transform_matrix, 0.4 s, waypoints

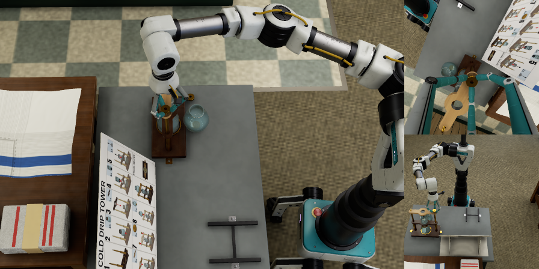R 709 -117 315, 0 0 -100, 99 11 0, 22, tips 0 -17 198, 15 9 199, -16 9 199. Camera 561 590 1614, 2 -44 -90, -99 -10 3
matrix: -0.107 0.994 0.002 0.709 0.994 0.107 0.003 -0.117 0.002 0.002 -1.000 0.315; gripper: 0.022; thumb: 0.000 -0.017 0.198; index: 0.015 0.009 0.199; middle: -0.016 0.009 0.199

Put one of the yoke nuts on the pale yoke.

matrix: 0.600 0.800 0.002 0.709 0.800 -0.600 0.002 -0.117 0.003 0.001 -1.000 0.313; gripper: 0.007; thumb: 0.000 0.002 0.192; index: -0.010 -0.006 0.187; middle: 0.011 -0.006 0.187
